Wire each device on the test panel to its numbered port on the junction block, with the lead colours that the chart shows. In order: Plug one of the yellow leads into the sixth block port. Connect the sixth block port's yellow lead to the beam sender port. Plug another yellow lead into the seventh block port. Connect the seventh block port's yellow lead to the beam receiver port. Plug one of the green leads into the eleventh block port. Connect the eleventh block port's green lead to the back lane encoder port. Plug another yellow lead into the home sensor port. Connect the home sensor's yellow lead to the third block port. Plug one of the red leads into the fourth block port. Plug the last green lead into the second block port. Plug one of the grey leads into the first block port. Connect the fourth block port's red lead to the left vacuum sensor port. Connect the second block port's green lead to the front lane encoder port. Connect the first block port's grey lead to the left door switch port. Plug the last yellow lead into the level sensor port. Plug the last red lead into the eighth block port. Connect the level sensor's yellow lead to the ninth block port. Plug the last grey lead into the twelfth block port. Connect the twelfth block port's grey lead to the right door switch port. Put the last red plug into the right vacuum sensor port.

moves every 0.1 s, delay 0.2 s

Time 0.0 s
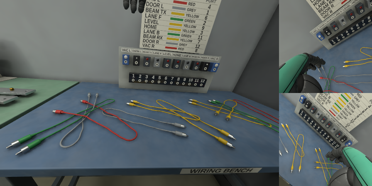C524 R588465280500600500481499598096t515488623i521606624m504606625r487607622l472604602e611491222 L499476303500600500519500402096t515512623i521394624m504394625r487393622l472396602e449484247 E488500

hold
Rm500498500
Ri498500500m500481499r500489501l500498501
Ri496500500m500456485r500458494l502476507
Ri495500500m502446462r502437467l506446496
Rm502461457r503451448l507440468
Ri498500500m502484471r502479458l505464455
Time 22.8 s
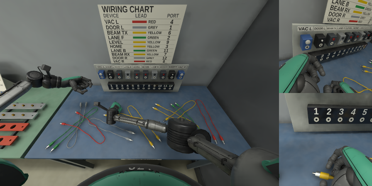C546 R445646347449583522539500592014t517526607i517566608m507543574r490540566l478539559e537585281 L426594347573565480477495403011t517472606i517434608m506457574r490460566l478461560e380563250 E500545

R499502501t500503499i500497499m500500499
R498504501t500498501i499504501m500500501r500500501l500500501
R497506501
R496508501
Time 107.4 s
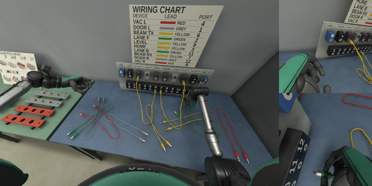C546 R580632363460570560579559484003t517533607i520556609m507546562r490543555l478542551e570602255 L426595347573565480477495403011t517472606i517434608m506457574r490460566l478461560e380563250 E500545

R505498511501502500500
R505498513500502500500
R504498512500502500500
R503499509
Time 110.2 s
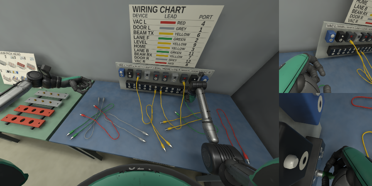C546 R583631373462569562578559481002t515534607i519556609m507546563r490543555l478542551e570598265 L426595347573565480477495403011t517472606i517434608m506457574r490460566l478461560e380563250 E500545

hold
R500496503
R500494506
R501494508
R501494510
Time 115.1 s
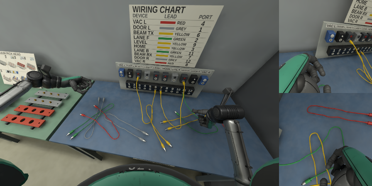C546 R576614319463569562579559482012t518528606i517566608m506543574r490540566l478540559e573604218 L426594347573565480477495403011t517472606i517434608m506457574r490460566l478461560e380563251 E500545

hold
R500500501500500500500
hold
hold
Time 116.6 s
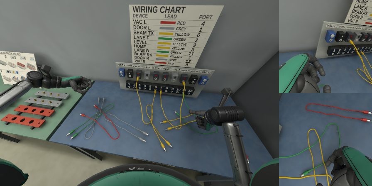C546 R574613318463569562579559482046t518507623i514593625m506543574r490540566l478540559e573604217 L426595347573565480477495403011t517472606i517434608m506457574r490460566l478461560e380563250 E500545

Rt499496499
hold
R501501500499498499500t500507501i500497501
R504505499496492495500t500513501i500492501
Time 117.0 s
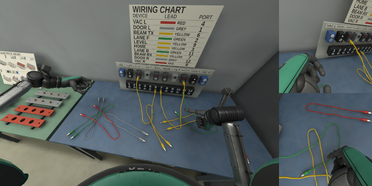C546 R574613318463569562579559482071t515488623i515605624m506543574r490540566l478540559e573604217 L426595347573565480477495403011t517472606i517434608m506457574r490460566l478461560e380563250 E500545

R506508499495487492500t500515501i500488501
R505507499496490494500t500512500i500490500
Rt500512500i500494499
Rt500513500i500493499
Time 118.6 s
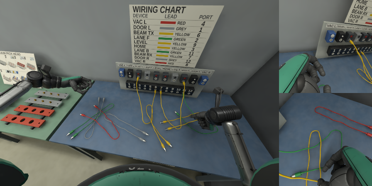C546 R577619317461582543591542501008t515530624i516564626m506543574r490540566l479539559e584600217 L426595347573565480477495403011t517472606i517434608m506457574r490460566l478461560e380563250 E500545

R507512497497480487500m500500501l500500501e523485492
R507513497498480487500m500500501r500500501l500500501e521485490
R507513497499479487500
R507513497500479487500
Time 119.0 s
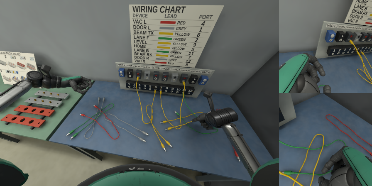C546 R580625315467590528593526526005t515533624i516561626m506544574r490541566l479539560e594594214 L426595347573565480477495403011t517472606i517434608m506457574r490460566l478461560e380563250 E500545

R508512497501479487500
R507513497501479487500
R506512497502480488500
R504507498502488493500
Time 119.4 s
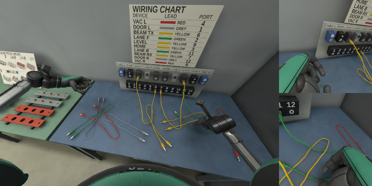C546 R584630314478596520584508553007t515531624i516562626m506544574r490541566l479539560e602586209 L426594347573565480477495403011t517472606i517434608m506457574r490460566l478461560e380563250 E500545

hold
R500500500500500500500
hold
R499502501500499500500
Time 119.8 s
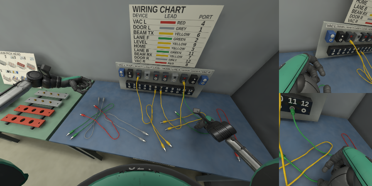C546 R585633313484597518576500565007t515531624i516562626m506544574r490541566l479539560e604583207 L426594347573565480477495403011t517472606i517434608m506457574r490460566l478461560e380563250 E500545

R498511502500496500500e503497502
R497521504500493500500e504498503
R497524504500493500500e502500503
R497522503500495500500
R498516501500497500500
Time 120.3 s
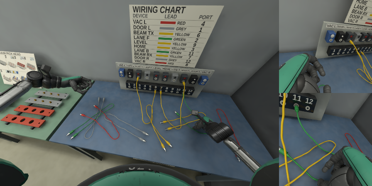C546 R584639314483597517571500570007t515531624i516562626m506544574r490541566l479539560e605583209 L426595347573565480477495403011t517472606i517434608m506457574r490460566l478461560e380563250 E500545

R499512500
R500506500
Rt500501500i500499500
Rt500505500i500494500
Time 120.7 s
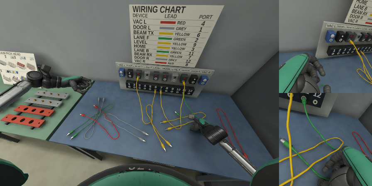C546 R583644315483597517568500573007t515531624i516562626m506544574r490541566l479539560e604584209 L426594347573565480477495403011t517472606i517434608m506457574r490460566l478461560e380563250 E500545

hold
Ri501493500
Rt500504500i501492499
Rt500504500i501492499
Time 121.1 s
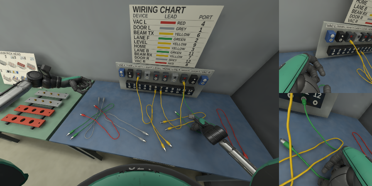C546 R584644315483597517568499573001t515535624i516559626m506543574r490541566l479539560e604584209 L426595347573565480477495403011t517472606i517434608m506457574r490460566l478461560e380563250 E500545

Rt500504500i501492498
R500504497t500504500i501494498
R502504497t500503500
R508504491500499500500t500504500
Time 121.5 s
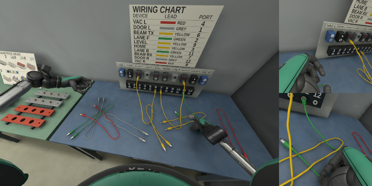C546 R583645315483597517568500573000t515540624i517552626m506543574r490541566l479539560e604584209 L426594347573565480477495403011t517472606i517434608m506457574r490460566l478461560e380563251 E500545

R515504481t499505500
R521504474499498500500t498505500
R522504472499498500500t498505499
R522504472499498500500i501495499e507474477
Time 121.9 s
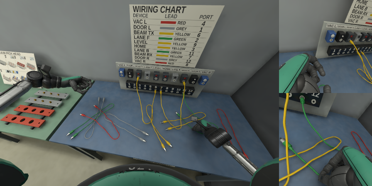C546 R587644310482597517567499574000t517542625i517552626m506543574r490541566l479539560e607578203 L426595347573565480477495403011t517472606i517434608m506457574r490460566l478461560e380563250 E500545

R522504472499498500500t498509496i501491497r500500499l500500499e505474478
R521504472499498500500t500521490i504478490m500500497r500500497l500500497
R521504472499498500500t502532483i507468482l501500497e492483475
R521503472499498500500t502534483i507467481m500500497r500500497e485489473
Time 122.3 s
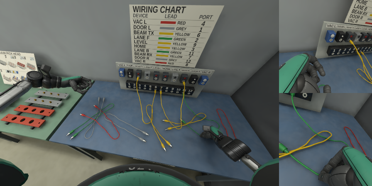C546 R595644300481597516565500576000t518544625i516552626m506543574r490541566l478539559e608568194 L426594347573565480477495403011t517472606i517434608m506457574r490460566l478461560e380563250 E500545

R522503471499498500500m500500497r500500497l501501498e482492475
R521503472499498500500t502533482m500500497l501500498e482492476
R521503472499498500500m500500497r500500498l500500498e478495477
R516496478t501528485i506471484m500500499e475501480
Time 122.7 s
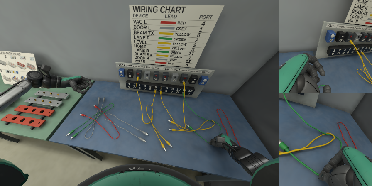C546 R604644289480597516562500579000t518545625i516553626m506544570r490540562l479540556e602563183 L426595347573565480477495403011t517472606i517434608m506457574r490460566l478461560e380563250 E500545

R509484487t499509495i502489495m500500502r500500502l500500502e475504483
R503473496t498489500i500506499m500500506r500501504l500500502e479504487
R500467500500499500500t498485500i499512499r500500504e483502490
R499467500t498486500i499511500m500500502l500500502e486502493
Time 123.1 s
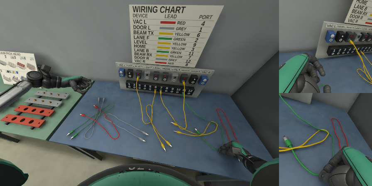C546 R609640282481597515561500579000t517544624i516554626m506543570r490540562l479539556e592564176 L426594347573565480477495403011t517472606i517434608m506457574r490460566l478461560e380563250 E500545

R500468500m500500501r500500502e488502494
R500477500t499496500l500500502e491504497
R500489501r500500501
R500498500
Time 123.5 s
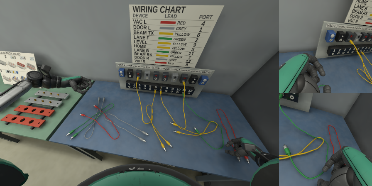C546 R609627282481597515560500580010t515529624i516564625m506544574r490540566l479539558e587565173 L426594347573565480477495403011t517472606i517434608m506457574r490460566l478461560e380563250 E500545

hold
hold
hold
hold
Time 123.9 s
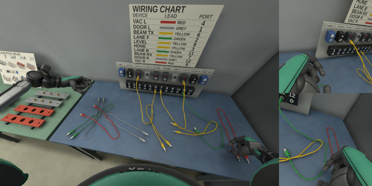C546 R609625282481597515560500580011t515528624i516565625m506544574r490540566l478539559e587565173 L426594347573565480477495403011t517472606i517434608m506457574r490460566l478461560e380562250 E500545

hold
hold
hold
hold
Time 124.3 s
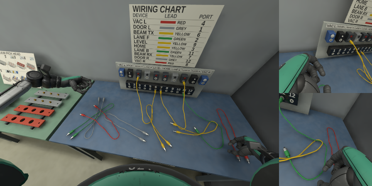C546 R609625282481597515560500580011t515528624i516565625m506544574r490540566l478539559e587565173 L426594347573565480477495403011t517472606i517434608m506457574r490460566l478461560e380562250 E500545

hold
hold
hold
hold
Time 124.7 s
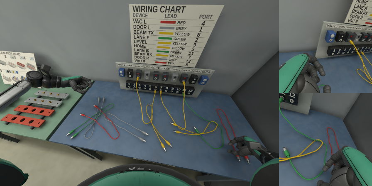C546 R609625282481597515560500580011t515528624i516565625m506544574r490540566l478539559e587565173 L426594347573565480477495403011t517472606i517434608m506457574r490460566l478461560e380562250 E500545

hold
hold
hold
hold
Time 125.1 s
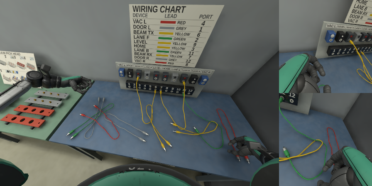C546 R609625282481597515560500580011t515528624i516565625m506544574r490540566l478539559e587565173 L426594347573565480477495403011t517472606i517434608m506457574r490460566l478461560e380562250 E500545

Re487514502
Re473528504
Re466535508
R499500500e466534512
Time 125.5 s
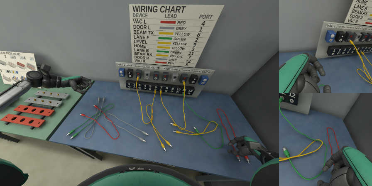C546 R609626282481597515560500580011t515528624i516565625m506544574r490540566l478539559e581570173 L426594347573565480477495403011t517472606i517434608m506457574r490460566l478461560e380562250 E500545

Re465533515
R499500501500500501500e469529517
R499500501e481517511
Re494506504
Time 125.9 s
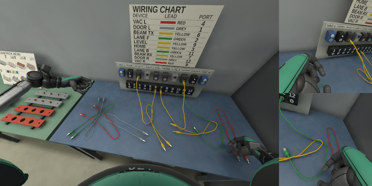C546 R609625282481597515561500580011t515528624i516565625m506544574r490540566l478539559e568584179 L426594347573565480477495403011t517472606i517434608m506457574r490460566l478461560e380563250 E500545

hold
hold
hold
hold
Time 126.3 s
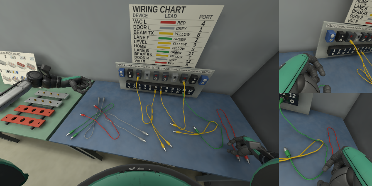C546 R609625282480597515561500579011t515528624i516565625m506544574r490540566l478539559e566585180 L426594347573565480477495403011t517472606i517434608m506457574r490460566l478461560e380562250 E500545

hold
hold
hold
hold
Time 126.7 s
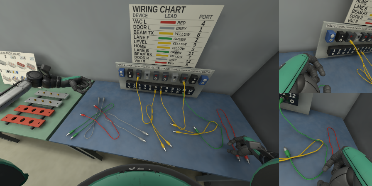C546 R609625282481597515561500579011t515528624i516565625m506544574r490540566l478539559e566585180 L426594347573565480477495403011t517472606i517434608m506457574r490460566l478461560e380562250 E500545

hold
hold
hold
hold
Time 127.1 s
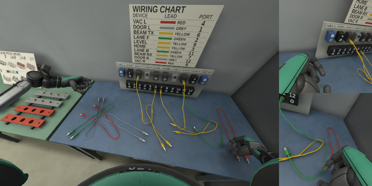C546 R609625282481597515561500579011t515528624i516565625m506544574r490540566l478539559e566585180 L426594347573565480477495403011t517472606i517434608m506457574r490460566l478461560e380562250 E500545

hold
hold
hold
hold
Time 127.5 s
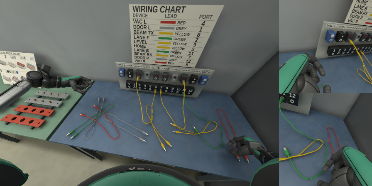C546 R609625282481597515561500579011t515528624i516565625m506544574r490540566l478539559e566585180 L426594347573565480477495403011t517472606i517434608m506457574r490460566l478461560e380562250 E500545

hold
hold
Rt500497501i499505501
Rt500487502i499517502
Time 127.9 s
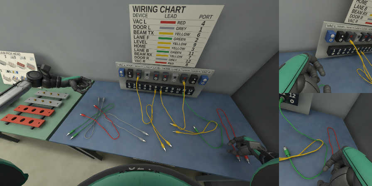C546 R609625282481597515561500579011t515528624i516565625m506544574r490540566l478539559e566585180 L426594347573565480477495403011t517472606i517434608m506457574r490460566l478461560e380563250 E500545

Rt500473501i499528501
Rt500466499i500529499
Rt501474497i501523496
Rt501486497
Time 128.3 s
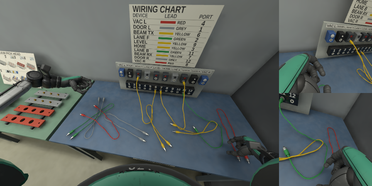C546 R609625282481597515561500579043t515508626i514588627m506544574r490540566l478539559e566585180 L426594347573565480477495403011t517472606i517434608m506457574r490460566l478461560e380563250 E500545

hold
hold
hold
hold
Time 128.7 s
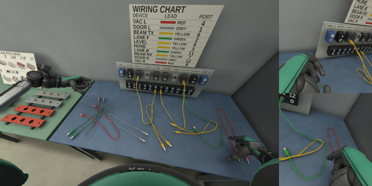C546 R609625282481597515561500579069t515489623i515601625m506544574r490540566l478539559e566585180 L426594347573565480477495403011t517472606i517434608m506457574r490460566l478461560e380562250 E500545

R498498503500498501500
R489488521502492505500
R480477541505485509500e542505520
R475471553506481512500e553506531
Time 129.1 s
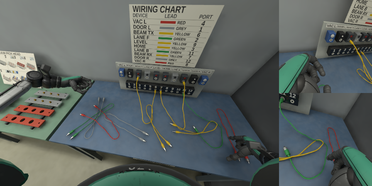C546 R608625283479597515559501581069t515488623i515601625m506544574r490540566l478539559e569586182 L426594347573565480477495403011t517472606i517434608m506457574r490460566l478461560e380563250 E500545

R474471554506480514500
R474470554505480514500
R474470554504480514500
R473469555502480514500
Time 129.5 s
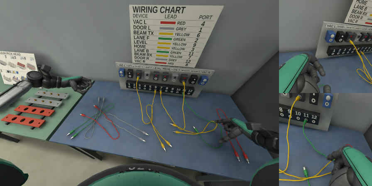C546 R596614304459590513535502594069t516488623i516601625m506544574r490540566l478539559e590589198 L426595347573565480477495403011t517472606i517434608m506457574r490460566l478461560e380563250 E500545

R472470556501480515500
R472470556501480515500
R473472556500480515500
R473479556499480515500
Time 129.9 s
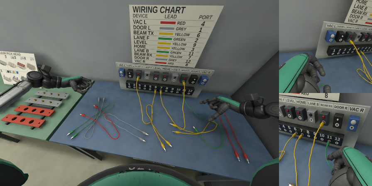C546 R584601326439580500505505600069t516488623i516601625m506544574r490540566l478539559e605588226 L426595347573565480477495403011t517472606i517434608m506457574r490460566l478461560e380563250 E500545

R473487553498482514500e491491577
R481494535499488509500
R491497514
hold
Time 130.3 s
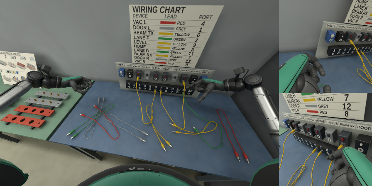C546 R573593347428566479477506597069t516488623i516601625m506544574r490540566l478539559e604583255 L426595347573566480477495403011t517472606i517434608m506457574r490460566l478461560e380563250 E500545

hold
hold
hold
hold
